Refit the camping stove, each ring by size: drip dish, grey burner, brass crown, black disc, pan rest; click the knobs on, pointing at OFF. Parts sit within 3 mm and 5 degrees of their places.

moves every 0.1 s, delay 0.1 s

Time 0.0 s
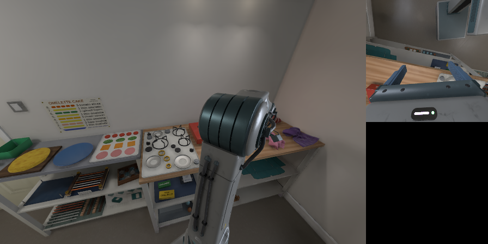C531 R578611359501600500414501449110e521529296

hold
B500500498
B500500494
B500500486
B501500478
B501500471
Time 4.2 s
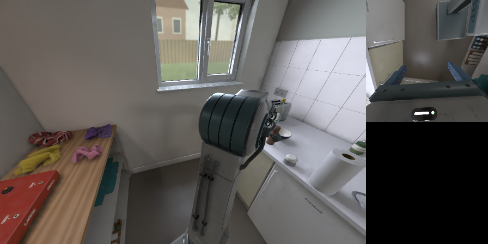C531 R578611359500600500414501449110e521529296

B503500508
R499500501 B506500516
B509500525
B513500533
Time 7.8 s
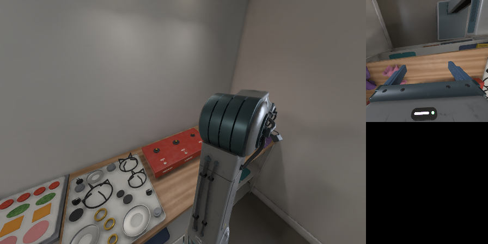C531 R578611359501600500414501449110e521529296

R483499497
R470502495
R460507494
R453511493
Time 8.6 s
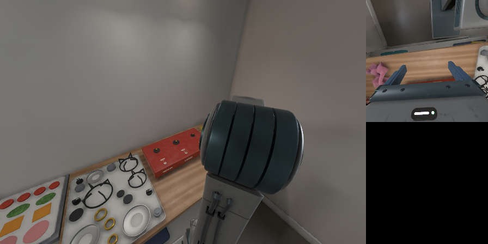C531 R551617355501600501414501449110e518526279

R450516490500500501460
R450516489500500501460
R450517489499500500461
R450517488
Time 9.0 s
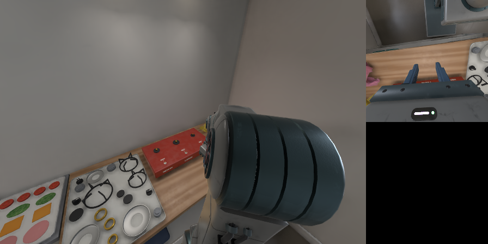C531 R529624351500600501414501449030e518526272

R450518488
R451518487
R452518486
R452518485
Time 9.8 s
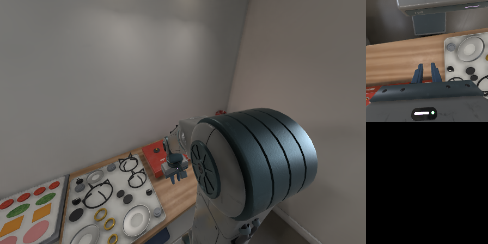C531 R488639339500600500414500449019e515526275

R453519481
R454519480
R455519479
R455519478
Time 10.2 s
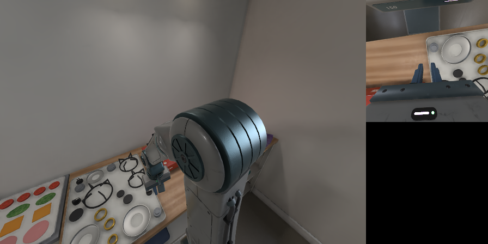C531 R466648329500600500414500449019e506527284

R455519478
R455519477
R455520476
R456520476501500501500
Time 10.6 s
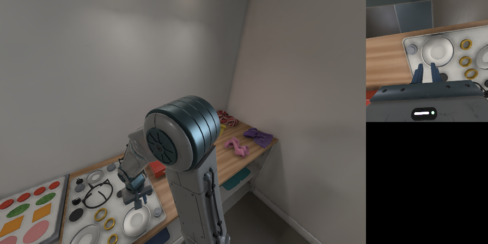C531 R449655321500600500414500449019e497529290

R458520477
R463518479
R469516483
R478512488
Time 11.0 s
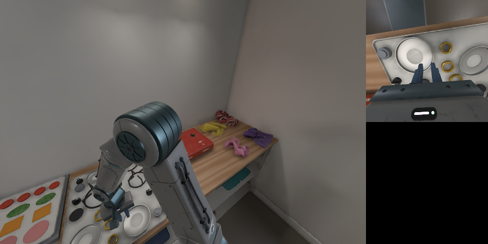C531 R432663311500600501414500449019e482534295

R486508492
R493504496
hold
hold
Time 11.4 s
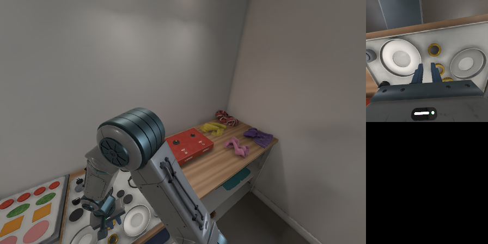C531 R425667307500600501414500449019e475537296

hold
hold
R505505500500501500500
R510511500
R513516500500501499500
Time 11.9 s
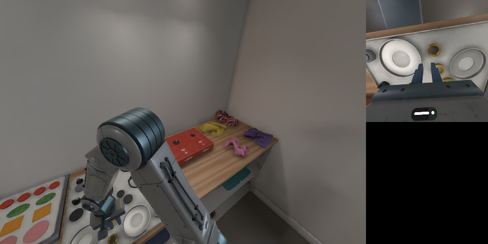C531 R425668308499600501414500449019e475537296

R512518501
R508516501
R503512500
R501508500
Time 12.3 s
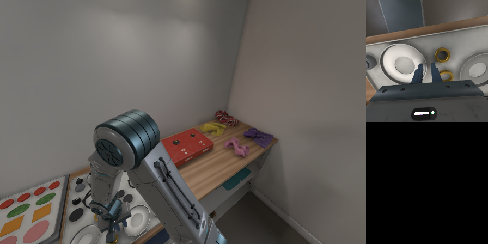C531 R430675308500600501413500450019e472539298

R501505500
R500504501500500500480
hold
R500504500
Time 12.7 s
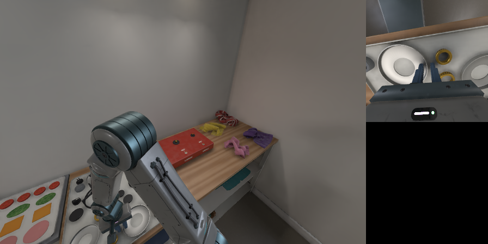C531 R430677308500600501413500450008e470540298

hold
hold
hold
R500495500
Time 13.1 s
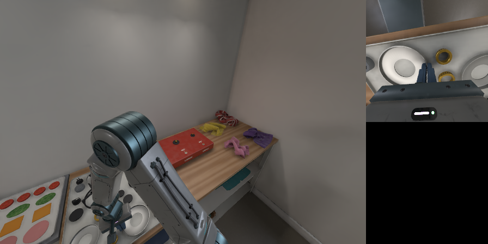C531 R430676308500600501413500450002e470540298

R500485501
R502470504
R504459507
R506454516
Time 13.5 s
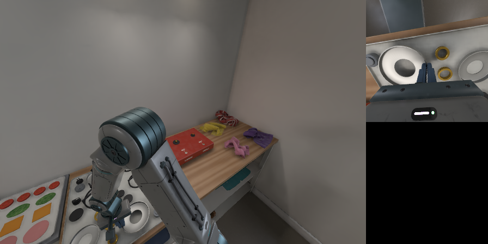C531 R431668309500600501413500450002e476537297

R508455525
R511461534
R513467540
R515474545
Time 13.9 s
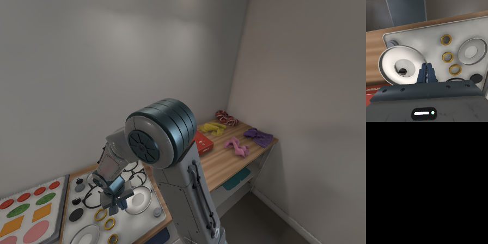C531 R434650320500600501413500450002e490531292

R516479548500499499500
R516485550
R517489551
R517492551500500500500
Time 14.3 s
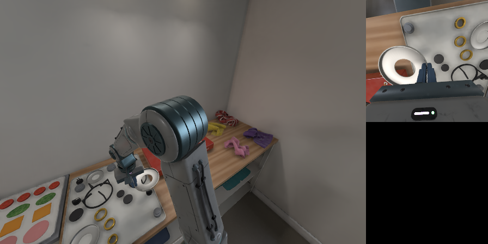C531 R442642343501600500414501449002e495531296

R517494551
R517497552
R517499552
R517501552
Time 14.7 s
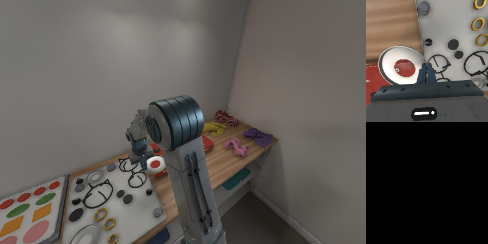C531 R449640362501600500414500449002e494533303

R517502552
R517504552
R518505552
R518506551
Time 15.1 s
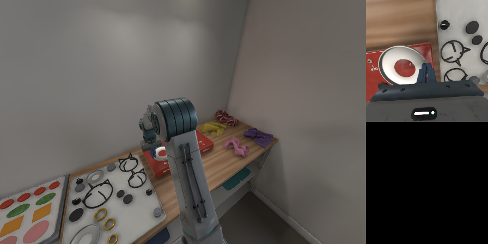C531 R456641384501600500414501449002e493538316

R517507551500499500500
R516509551
R517510551
R517511550
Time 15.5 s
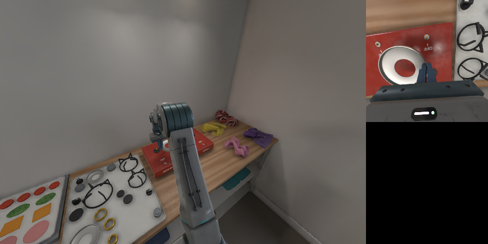C531 R463645406501600499414500448002e493547331

R516512548
R514513543
R512513536
R508510525
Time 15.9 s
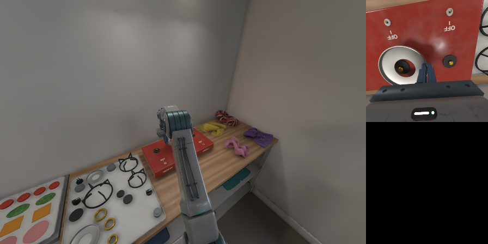C531 R470650425501600499414500449002e494560345

R505508515
R502504506
R501501502
hold
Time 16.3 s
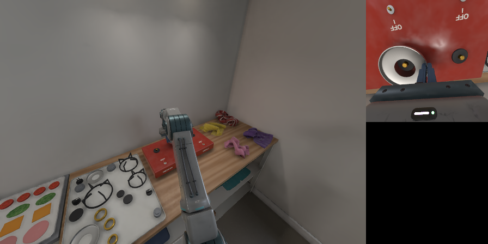C531 R472653431501600500414501449002e494567350

hold
R501506500501500500500
R503511500
R503514500
R502512500
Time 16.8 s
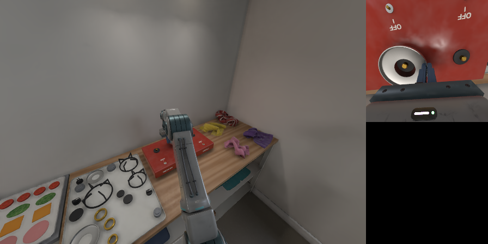C531 R472655431501600501414501449002e494567351

R500510500
R500507500
hold
hold
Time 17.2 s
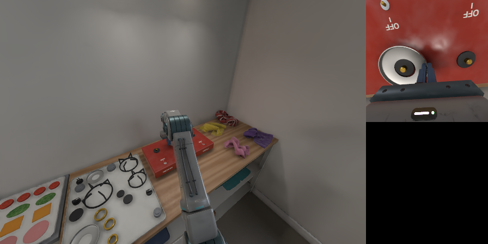C531 R473660431501600501414501449002e494568352

hold
R500500500500500500513
hold
hold
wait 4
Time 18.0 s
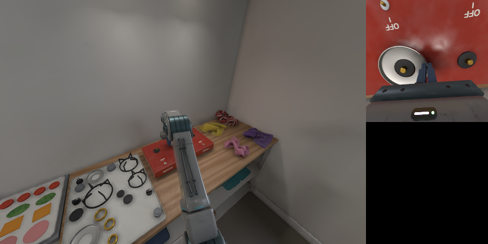C531 R473660431501600501414501449015e494568352

hold
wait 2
R499491499
R495483497
R481481490501501501500
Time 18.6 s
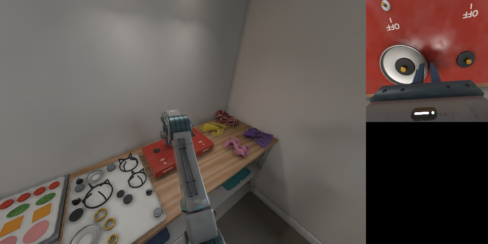C531 R472658431501600501414501449015e494568351

R466486482502502501500
R455491477503502501500
R451495474503503502505
R450499474503503502500
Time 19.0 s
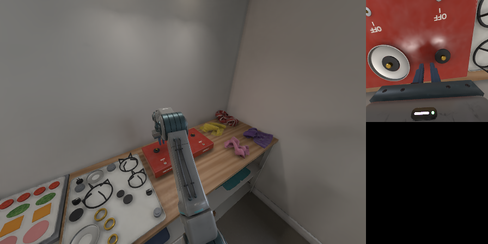C531 R458652423499600504413501451016e489562346

R449501474503503502500
R449503474503503502500
R450504474504504502500
R450505474504504502500
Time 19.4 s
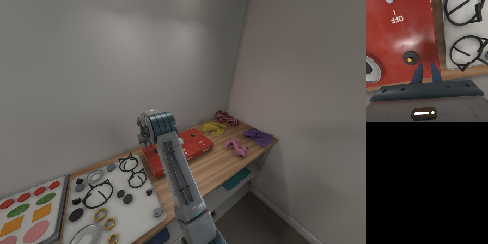C531 R436653412497600509411501455020e480559338

R449505474503503502500
R449506475503503502500
R450507475504503502500
R451507474504503502500
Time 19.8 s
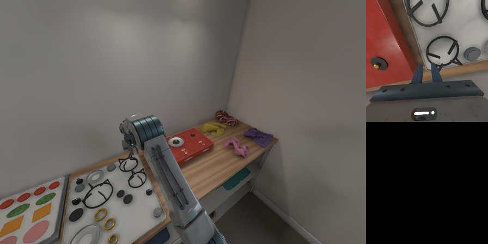C531 R415655401495599514408501460020e469559332

R451508474503503501500
R450509475503503501500
R450510475504503502500
R451510474504503502500
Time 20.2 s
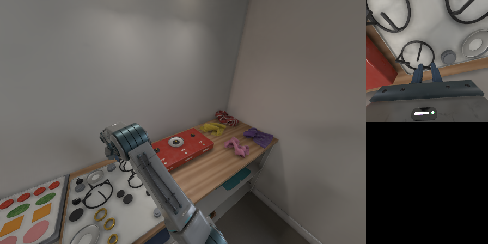C531 R394659391494598519407501464020e457564325

R452511475504503502500
R457512478503503501500
R464512481503502501500
R475510487502501501500
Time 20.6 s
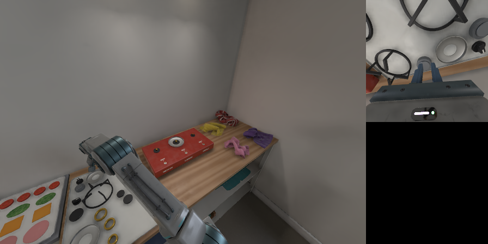C531 R374664381493597524405501468020e445572318

R485508492
R493504497
R498501499
hold
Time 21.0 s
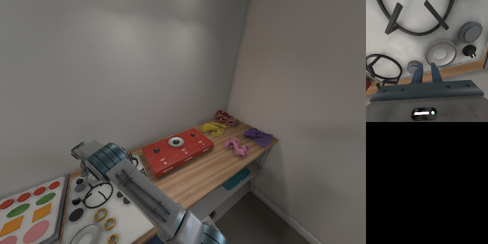C531 R368666378492596526405501469020e440577316

hold
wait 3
R500499501
hold
hold
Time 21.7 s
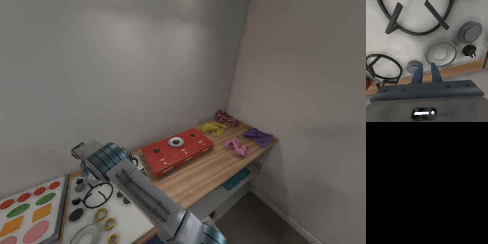C531 R368666378492596526405500469020e440577316

hold
R502506499
R503512498
R503516497
R502516498
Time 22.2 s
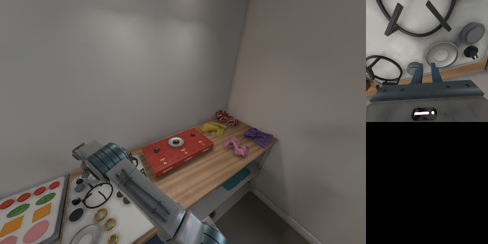C531 R369669377492596526405501469020e440577316

R502513499
R501509500
R500506500
R500504500
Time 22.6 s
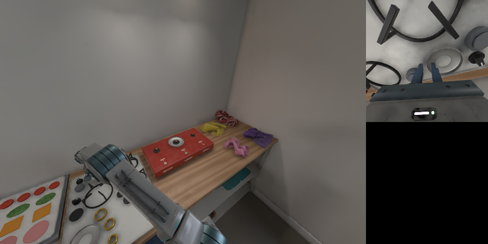C531 R370674377492596526405500469020e439579316

R500502500
hold
R500500500500501500480
R500500500
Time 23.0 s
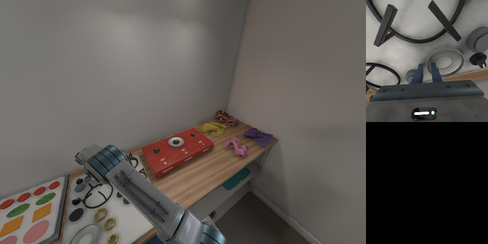C531 R370676377492596526405500469020e439580316

hold
hold
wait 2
R501492500
R503482501
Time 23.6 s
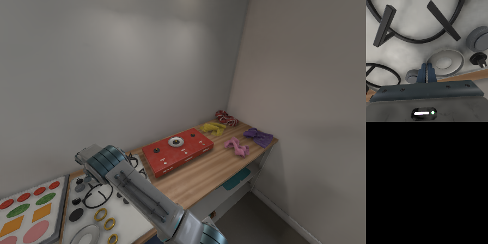C531 R370676377492596526405501469003e439580316

R513472506
R524469513499502500500
R536471519499504500500
R543476522500505500500
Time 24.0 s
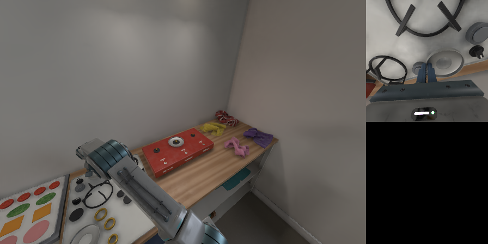C531 R375666380493596526404500470003e443573317

R547480523500506500500e528474508
R548483524500506500500
R549486525500506500500
R549488525500506500500
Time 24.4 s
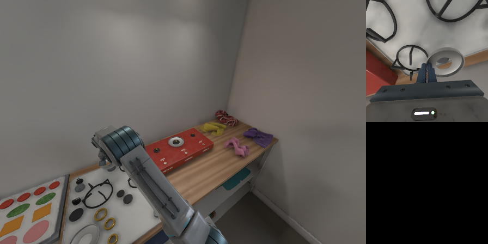C531 R394657389494596526402500478003e455561319

R549489525500506500500
R549490526500506500500
R549491526500506500500
R550493525500506499500
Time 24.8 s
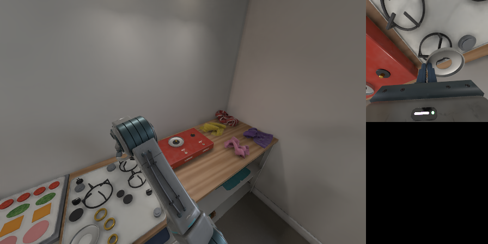C531 R417652401497596526401500488003e467554323

R550493525500505499500
R550493525500505500500
R550494525500506500500
R550495525500506500500
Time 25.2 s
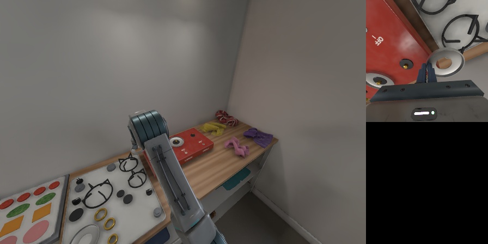C531 R436649410499596527400501494003e474552326

R549496525500506500500
R550495526500506500500
R550496526500506500500
R550497525500505500500
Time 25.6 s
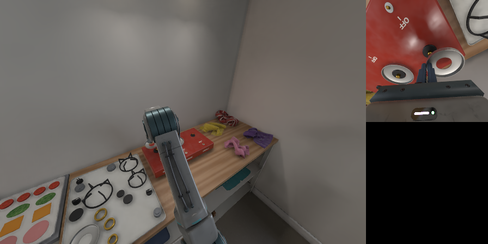C531 R457647421501596526400501503003e482551331

R550498525500505500500
R550498525500506500500
R549498525501506500500
R549499525501506500500
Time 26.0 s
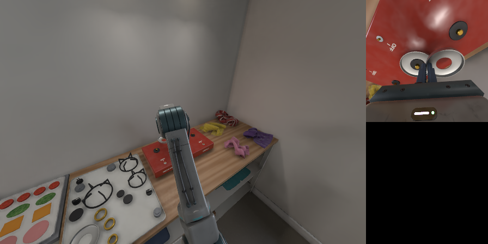C531 R478646431503597526401501511003e491553337

R550500525500506500500
R550500526500506500500
R550502526500505500500
R550502525500505500500
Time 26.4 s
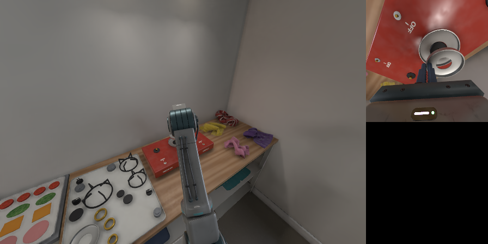C531 R499646442506596526402501520003e499558345

R549504525501506500500
R548505525501506500500
R543508521500504500500
R536509518500503500500
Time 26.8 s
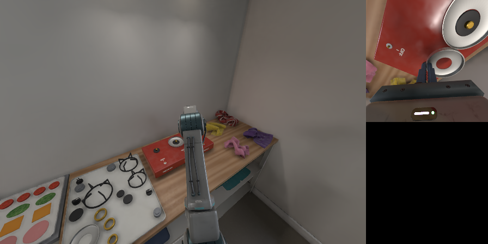C531 R520648452508596525404501528003e508567353

R524509513
R514507508
R506504504
hold
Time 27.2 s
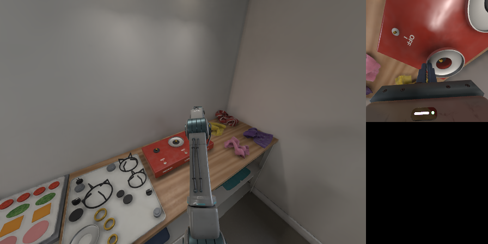C531 R531652458509597525405501531003e514575359

R500499500
hold
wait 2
R500507500
R500514500
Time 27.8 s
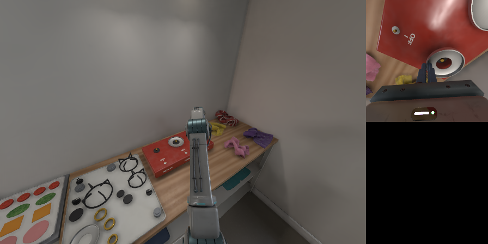C531 R532652459509596525405501531003e515576359

R500517500
R500514500
R500510500
R500507500
